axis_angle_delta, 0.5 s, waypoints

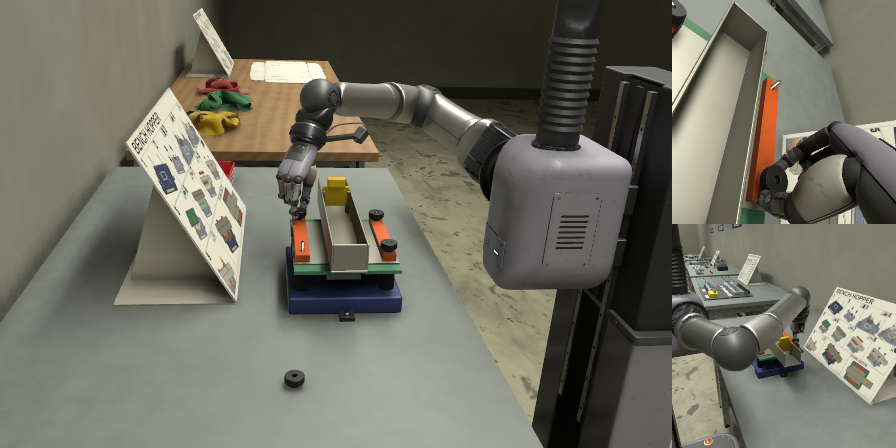R 414 -169 112, -1 -1 -100, 51 86 -2, 10, tips 11 24 104, 13 56 105, 6 38 53, -9 36 47. Base. Camera 476 884 522, -11 -92 -38, -99 10 4

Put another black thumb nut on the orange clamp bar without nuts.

position: 0.1 0.2 -0.1; rotation: 0.00 -0.01 -1.00 74.0; gripper: 0.0; thumb: 0.5 1.5 -0.4; index: 0.2 -1.5 -0.5; middle: 0.0 0.0 0.1; ring: 0.0 0.0 0.0
base: 0.0 0.0 0.0
